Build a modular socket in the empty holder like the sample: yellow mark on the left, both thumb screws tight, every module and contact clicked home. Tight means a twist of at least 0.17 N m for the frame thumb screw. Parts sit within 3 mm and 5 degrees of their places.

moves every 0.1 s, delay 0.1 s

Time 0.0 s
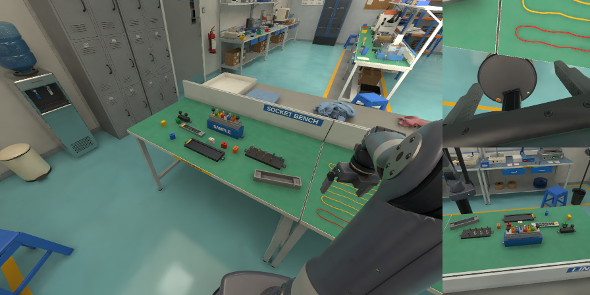C542 R604629333500600500599500489110e557533274 E507542

hold
B501502499
B503506498
B506511495
B509517493
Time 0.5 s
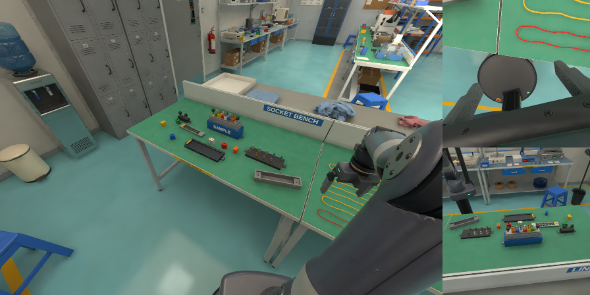C542 R604629333500600500599500489110e558533274 E507542

B512523490
B515529488
B518534486
B520539484
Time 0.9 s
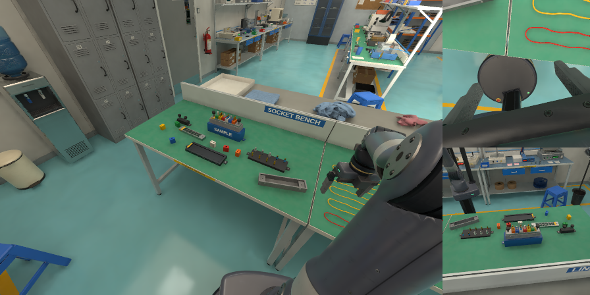C542 R604629333500600500599500489110e559533273 E507542

B523543482
B525547480
B528551478
B530555477
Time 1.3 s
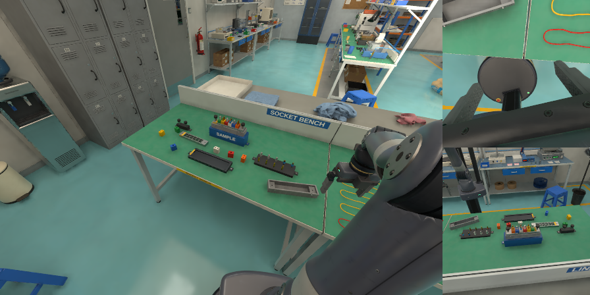C542 R604629333500600500599500489110e560533272 E507542

B531558476
B532560475
B533562473
B534562473
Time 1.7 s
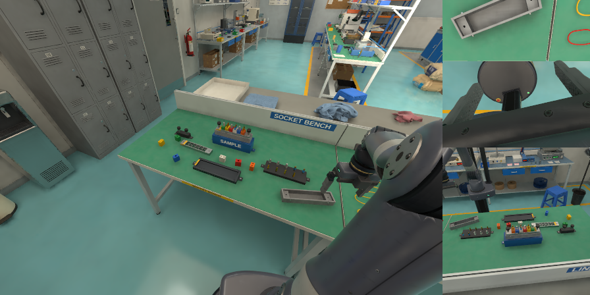C542 R604629333500600500599500489110e560533272 E507542

B535564473
R500500500 B536565473
B534563473
B535564473
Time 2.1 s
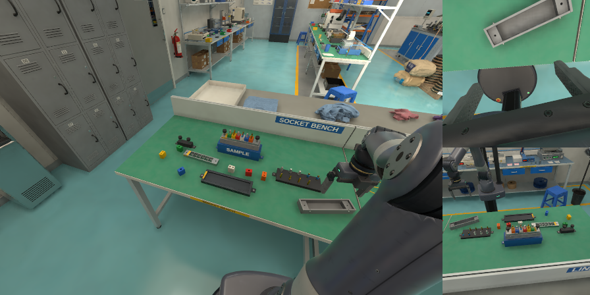C542 R604629333500600500599500489110e560533272 E507542

B534563474
B533561474
B531558475
B529554477
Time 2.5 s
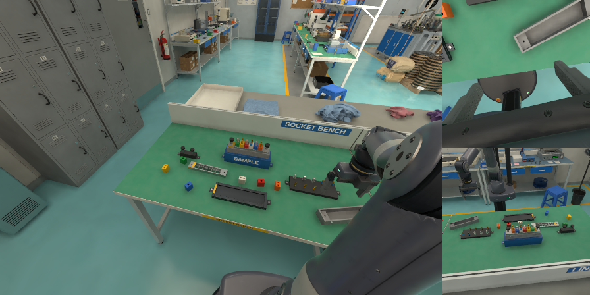C542 R604629332500600500599500489110e560533272 E507542

B528552478
B527549479
B524545481
B522541483
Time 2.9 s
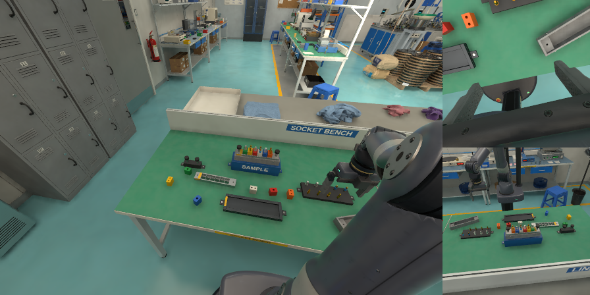C542 R604629333500600500599500489110e560533272 E507542

B518535485
B516530487
B513526489
B510520492
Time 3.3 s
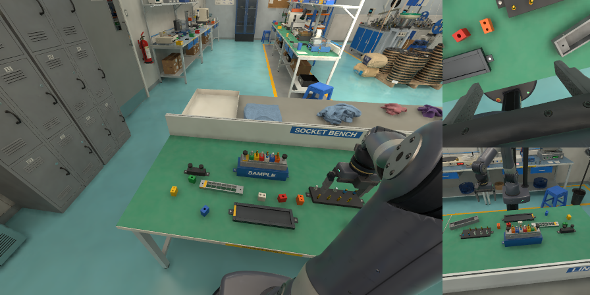C542 R604629333500600500599500489110e559533273 E507542

B507514494
B505508497
hold
hold
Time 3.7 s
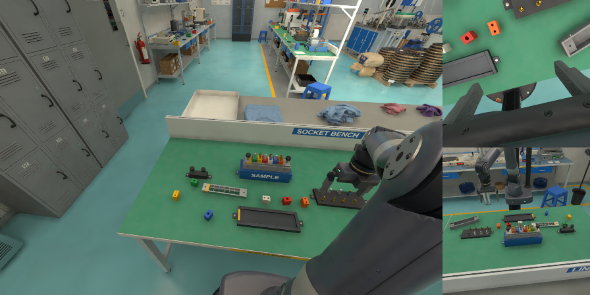C542 R604629333500600500599500489110e558533273 E507542

hold
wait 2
E498503
E488518
E476535
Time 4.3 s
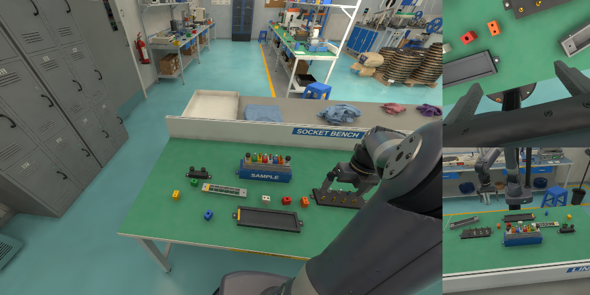C542 R604629333500600500599500489110e557533274 E507542

E471542
E478532
hold
hold
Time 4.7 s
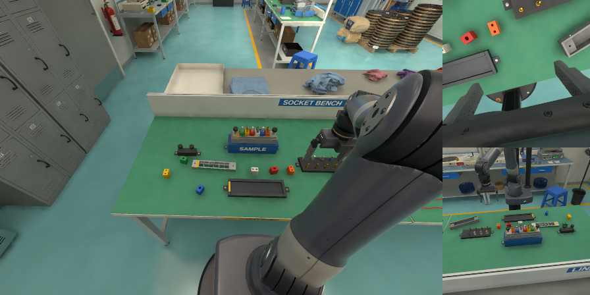C550 R593626344500600500600500499110e552530281 E501550

hold
hold
hold
hold
R509504500500505500490
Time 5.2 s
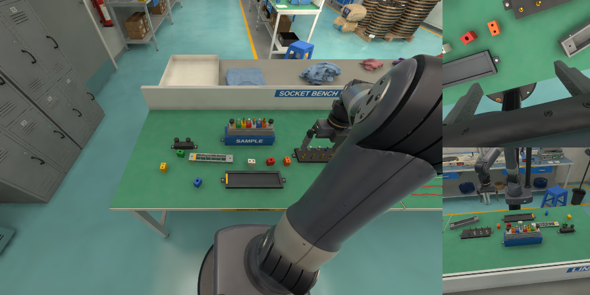C552 R591625346500600500600500501110e552530282 E500552

R520509500500510500500
R532514500500515500500
R541518500500520500500
R545520500500523500500
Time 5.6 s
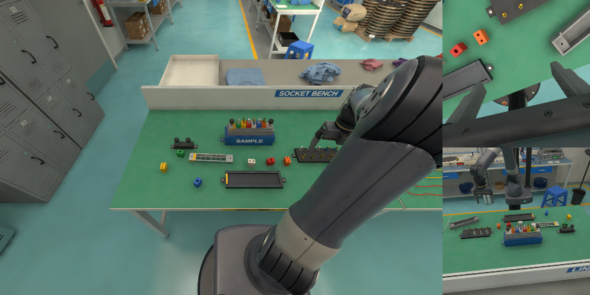C552 R601630346500600500599500484100e556532286 E500552

R547521500500524500500
R546521500500523499500
R547521500500523499500
R547521500500523499500
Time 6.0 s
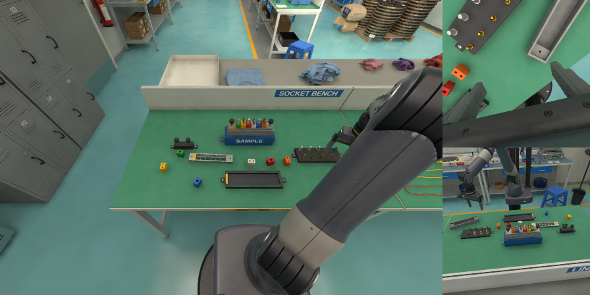C552 R621639347500600500587500450100e569538293 E500552

R546521500500523500500
R545520501500523500500
R545520501500523499500
R544520500500522499500
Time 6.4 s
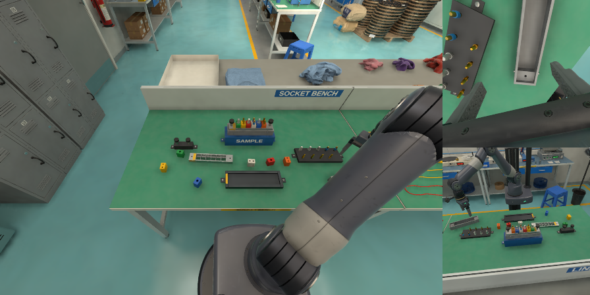C552 R642648347499600500564500423100e584549299 E500552

R542518500501521499500
R534517500501518499500
R525514500500514499500
R515512500500509500500
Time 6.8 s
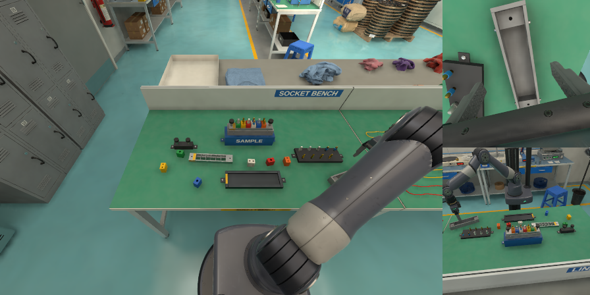C552 R658656347500600500539500408100e596561302 E500552

R507509500500504500500
R502504500
R500501499
hold
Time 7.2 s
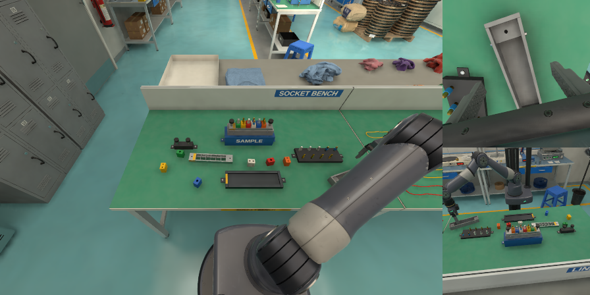C552 R662659348500600500534500406100e599566303 E500552

hold
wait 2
R499498500
hold
R499498499
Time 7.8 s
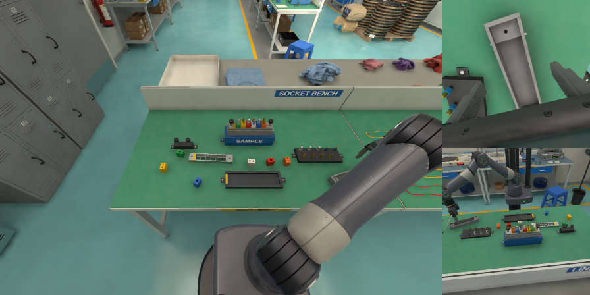C552 R662659347500600500534500406100e599566303 E500552

R499499499
hold
hold
R485513494500501500500
R473526489
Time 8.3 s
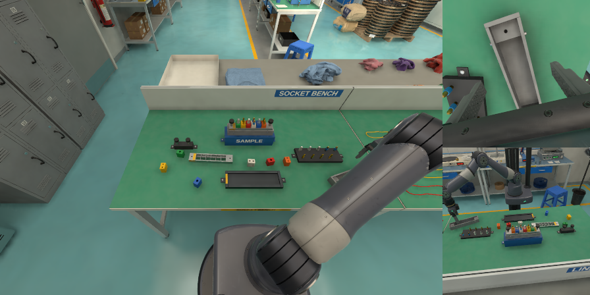C552 R661660347500600500534500406100e599566303 E500552

R477529491
R488527496
R496520499
R498512499
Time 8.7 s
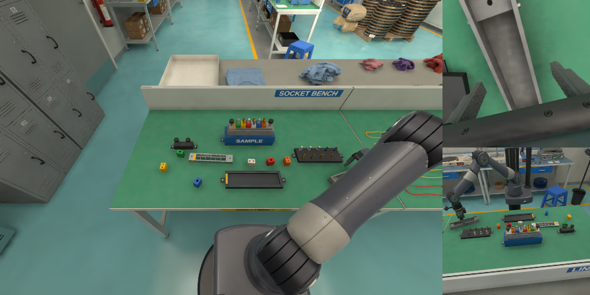C552 R653672344500600500533500406100e598565304 E500552

R499504499
hold
R500499500501500499460
R500500500500500500460
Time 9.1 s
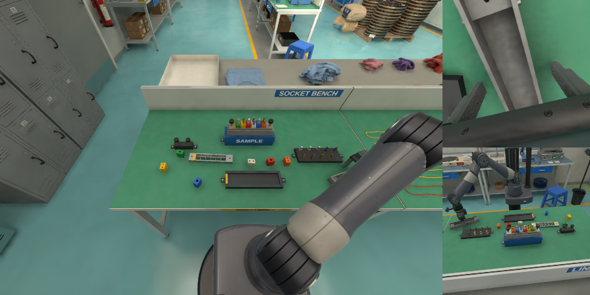C552 R653674344500600500533500406100e599566304 E500552

R499499499500500500460
R499499499500500500460
R499499499500500500460
R500500500500500500460
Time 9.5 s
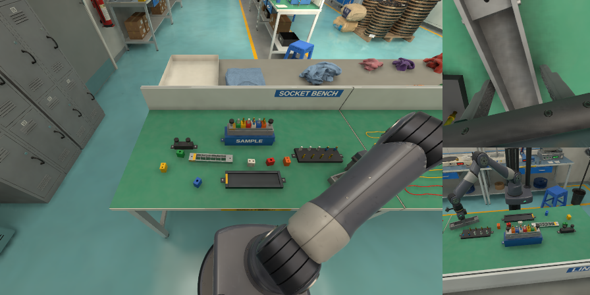C552 R653674344500600500533500406066e599566304 E500552

R500499500500500500460
R500499500500500500490
R499499500500500500490
R499499499500500500490
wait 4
R498488500
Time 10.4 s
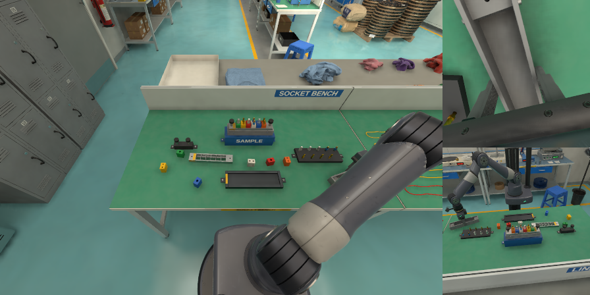C552 R653674344500600500533500406056e599566304 E500552

R494477500500499500500
R485469500501491499500
R474468500500482499500
R468473500500475500500
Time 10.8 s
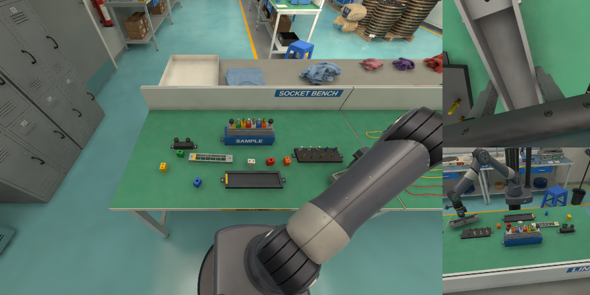C552 R650667344500600500538500408056e595561302 E500552

R465481500500471501500
R463488499500469500500
R462491500500468500500
R463494499500469500500
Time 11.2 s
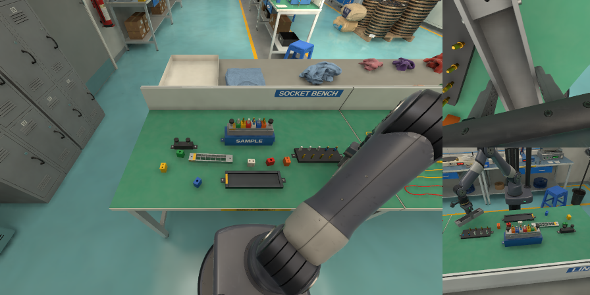C552 R635659344500600500573500432056e584550300 E500552

R462495499500468500500
R462497499500468500500
R461498500500468501500
R462499500500469501500
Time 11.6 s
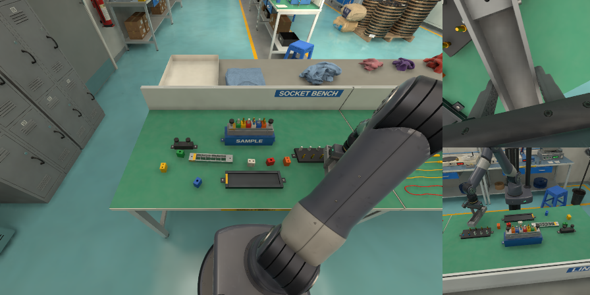C552 R619658344501600500597499475056e575544299 E500552

R463500499500469500500
R463500499500469500500
R462500499500468500500
R462499499500468500500
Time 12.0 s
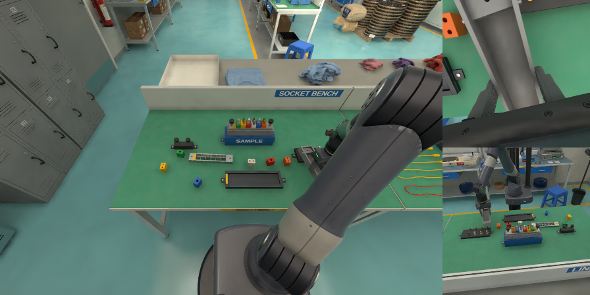C552 R602659344500600500597500523056e567540298 E500552

R462499499500469500500
R462500499500469501500
R463500500500469501500
R462500500500468500500
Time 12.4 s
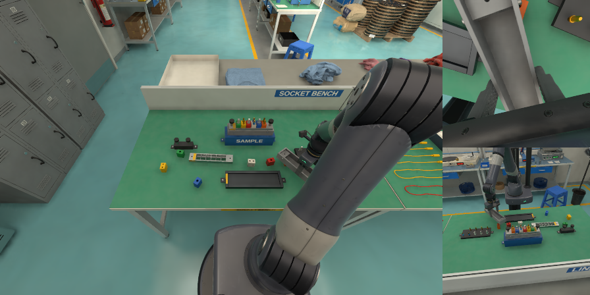C552 R586660344500600500576500565056e559537297 E500552

R462500499500468500500
R462500499500469500500
R464501499500470501500
R468501500500472501500
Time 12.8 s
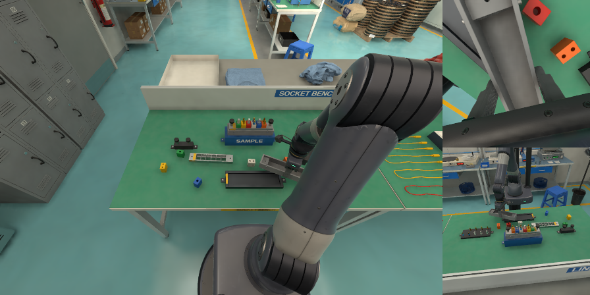C552 R570661344500600500537500593056e552535297 E500552

R474503499500477500500
R483504499500486500500
R491505499500493500500
R497503500500497501500
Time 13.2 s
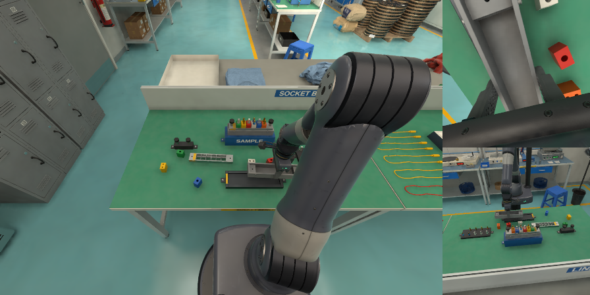C552 R558663344500600500503500600056e547535298 E500552

hold
hold
hold
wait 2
R501498499
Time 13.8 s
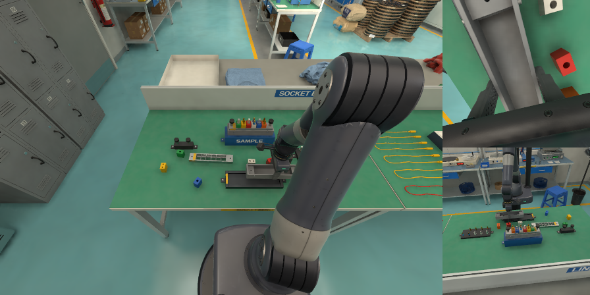C552 R557664344500600500500500600056e547536299 E500552

hold
R501498499
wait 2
R490499498502500499500
R478501496503500499500
R466501494504500499500
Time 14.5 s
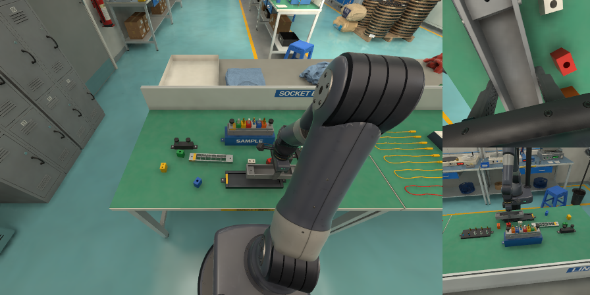C552 R556664344500600501500499600056e546535299 E500552

R462501493505500499500
R468501493505499499500
R476501495503500499500
R487503497
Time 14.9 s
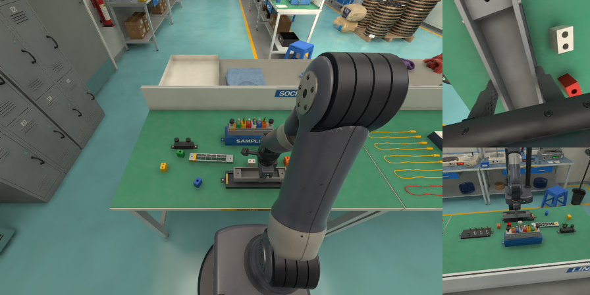C552 R542666341502600508500492600056e539534297 E500552

R496505499501500500500
R501505500
R501504499
R500502499
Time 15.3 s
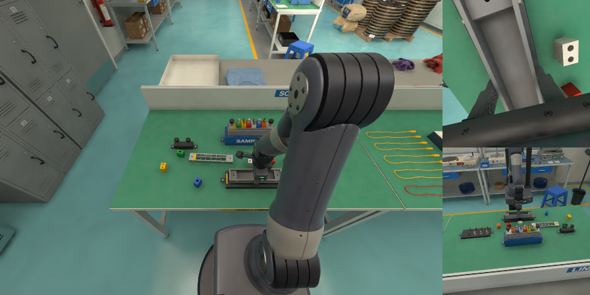C552 R538668341503600509500491600056e537535299 E500552

hold
R498498498499500500500
R497499497
R497500498497500501500
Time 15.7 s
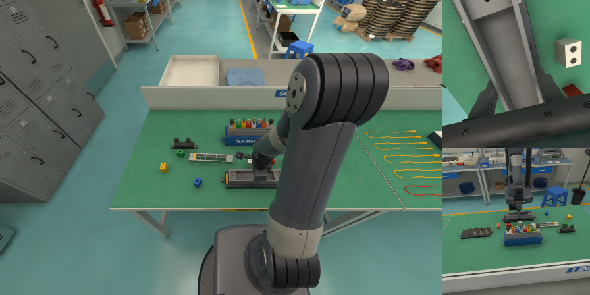C552 R538669341503600509500491600056e537535300 E500552

R499501499495500502500
R499502499494500503500
R499503499495500502500
R500503499
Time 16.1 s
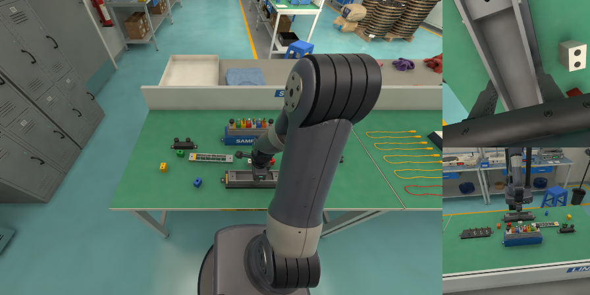C552 R537670341501600503500497600056e537536302 E500552

R502502500
hold
hold
hold
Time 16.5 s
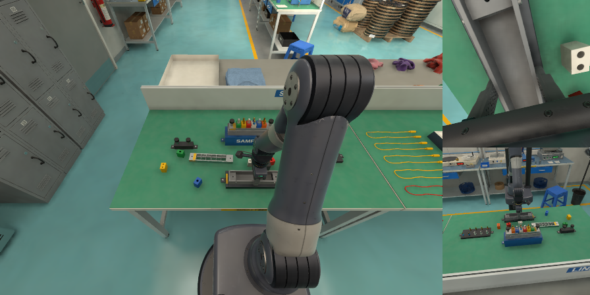C552 R538672341500600500500500600056e538538305 E500552

R501500499500500500513
hold
hold
hold
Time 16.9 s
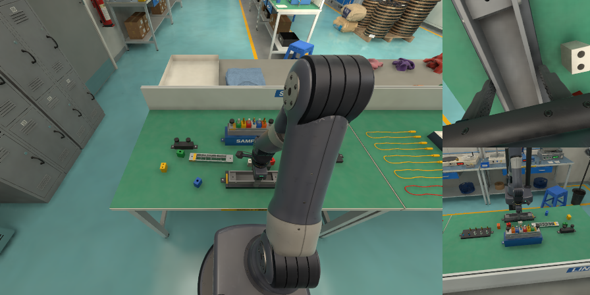C552 R538672341500600500500500600069e538538305 E500552

R499493500500500500515
R498481501
R493468504
R483459508500501500500
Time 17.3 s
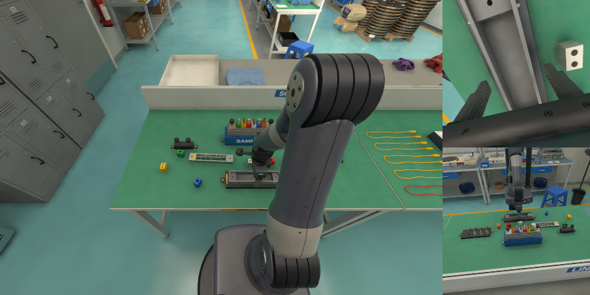C552 R537667341501600500500500600084e538536301 E500552

R472462514
R461472520500501500500
R454487524
R451497526500501501500
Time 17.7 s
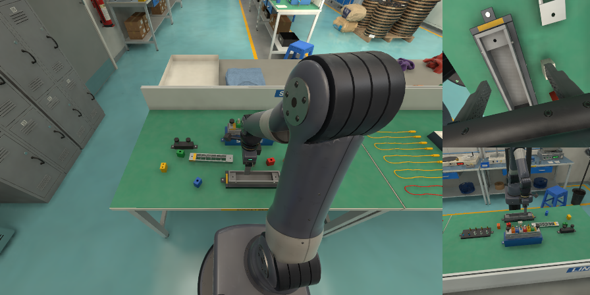C552 R523652348501600501501499600084e533532292 E500552

R451505525500502501500
R450509525
R451511525
R453510524500501501500
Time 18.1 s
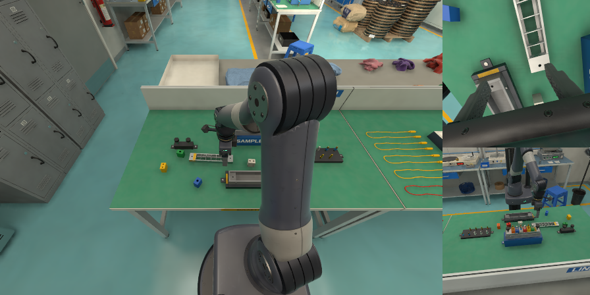C552 R501654359501600500503500600084e524537301 E500552

R456510522
R463510519500501501500
R474510513
R485510508
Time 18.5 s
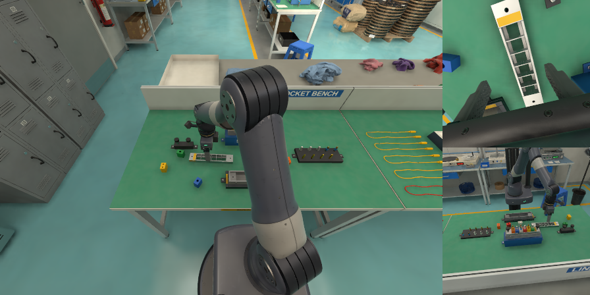C552 R484659368500600500505500600084e513545310 E500552

R494507503
hold
hold
hold
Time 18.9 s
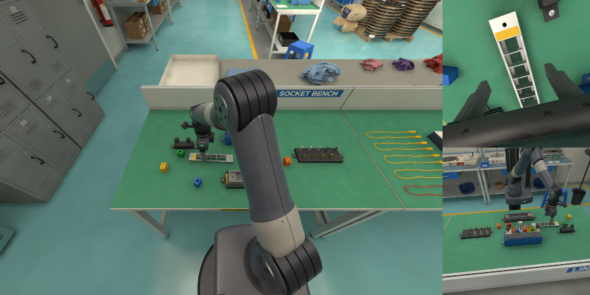C552 R481662370500600500505500600084e510549313 E500552

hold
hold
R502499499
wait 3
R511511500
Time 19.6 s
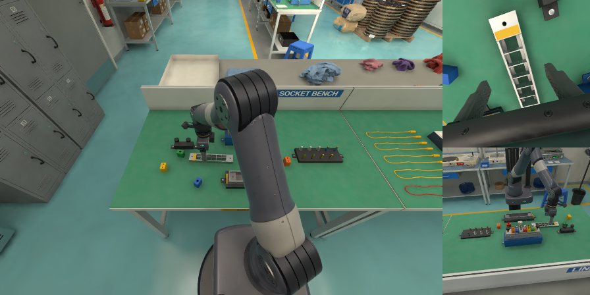C552 R481661370500600500505500600084e511549313 E500552

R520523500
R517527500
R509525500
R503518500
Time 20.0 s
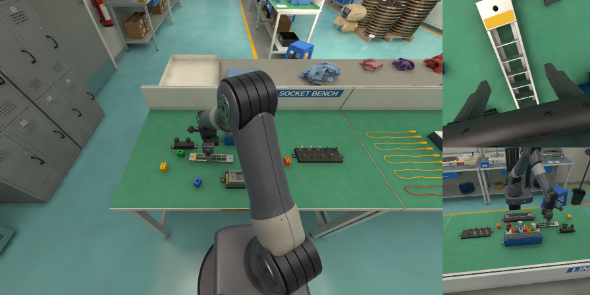C552 R486669370500600500505500600084e512551317 E500552

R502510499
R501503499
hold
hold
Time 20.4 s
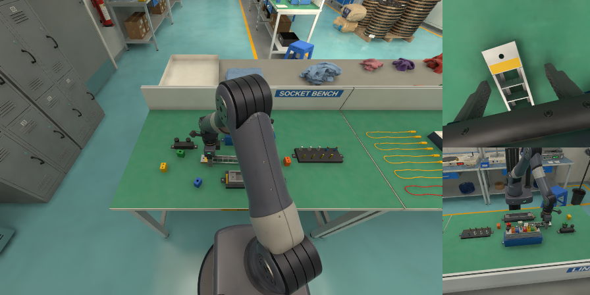C552 R487675370500600500505500600084e511554320 E500552

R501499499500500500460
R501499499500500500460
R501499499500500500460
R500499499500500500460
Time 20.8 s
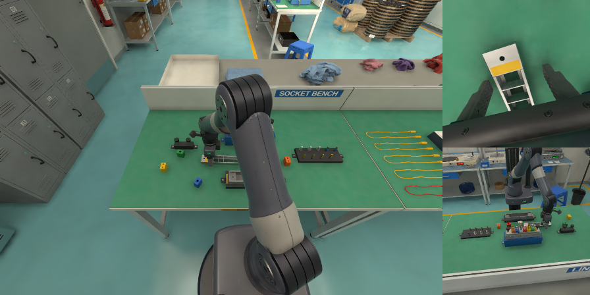C552 R487675370500600500505500600073e511554320 E500552

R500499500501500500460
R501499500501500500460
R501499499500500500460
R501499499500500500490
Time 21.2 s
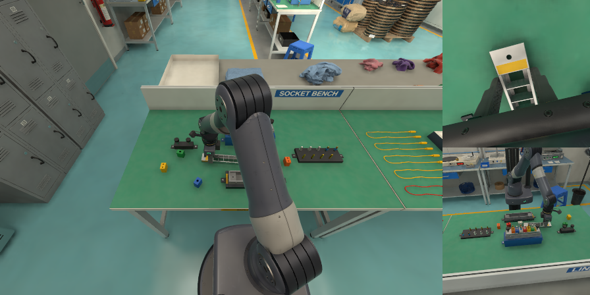C552 R487675370500600500505500600044e511554319 E500552

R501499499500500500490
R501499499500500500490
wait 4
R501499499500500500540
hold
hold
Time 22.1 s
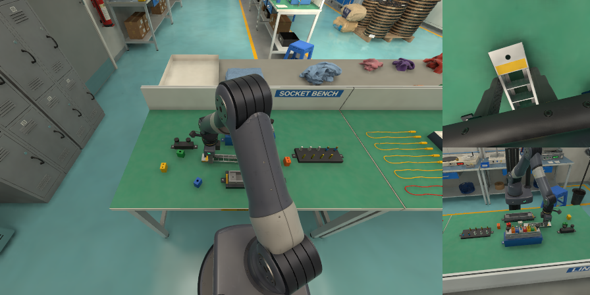C552 R487675370500600500505500600049e511554319 E500552

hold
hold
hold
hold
